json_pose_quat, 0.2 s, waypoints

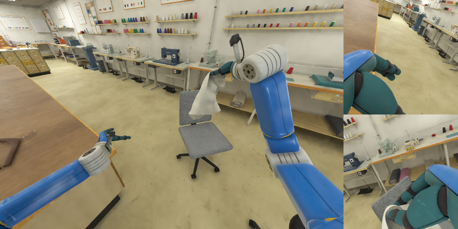R 645 -184 1255, 65 59 -48, 67 -74 0, 0, tips 17 41 124, 17 56 125, 6 45 63. L 558 273 971, 78 -38 -50, -44 -90 0, 96, tips 15 12 123, 21 -106 124, 4 -106 125. Base. Head 0 36. Camera 135 1 1403, 81 0 -59, 0 -100 0
{"right": {"position": [0.645, -0.184, 1.255], "rotation": [0.183, -0.803, -0.309, -0.476], "gripper": 0.000, "thumb": [0.017, 0.041, 0.124], "index": [0.017, 0.056, 0.125], "middle": [0.006, 0.045, 0.063]}, "left": {"position": [0.558, 0.273, 0.971], "rotation": [0.112, 0.844, -0.193, 0.488], "gripper": 0.096, "thumb": [0.015, 0.012, 0.123], "index": [0.021, -0.106, 0.124], "middle": [0.004, -0.106, 0.125]}, "base": [0.000, 0.000, 0.000], "head": [0.002, 0.630]}

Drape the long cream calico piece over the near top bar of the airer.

{"right": {"position": [0.649, -0.184, 1.252], "rotation": [0.184, -0.804, -0.308, -0.474], "thumb": [0.016, 0.053, 0.119], "index": [0.019, 0.040, 0.119]}, "left": {"position": [0.562, 0.273, 0.969], "rotation": [0.112, 0.845, -0.193, 0.487]}, "base": [0.028, -0.003, 0.022]}
